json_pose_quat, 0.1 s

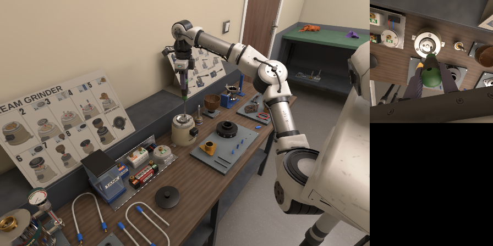R 796 -177 288, -1 0 -100, 43 -90 0, 31. Base. Camera 262 440 697, 52 -60 -61, -76 -64 -2
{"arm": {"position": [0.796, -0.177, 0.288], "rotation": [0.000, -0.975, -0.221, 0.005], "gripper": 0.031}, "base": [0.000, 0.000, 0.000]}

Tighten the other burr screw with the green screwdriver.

{"arm": {"position": [0.796, -0.177, 0.293], "rotation": [0.003, -0.945, -0.326, 0.008], "gripper": 0.022}}
